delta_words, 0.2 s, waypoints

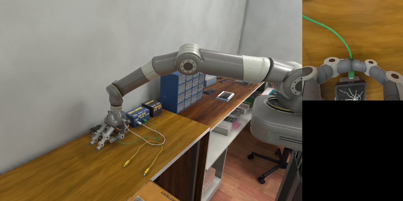R -198 625 863, -8 99 -11, -69 -13 -71, 0, tips 0 -13 158, 30 126 155, 0 6 161, -30 126 156. Base. Camera 661, 0 41 91, 100 1 0

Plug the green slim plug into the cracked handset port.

R left 5 away 5 tipnear 1 tipleft 1 open 1t500508495i500500500m500489493r500502498 B500500500
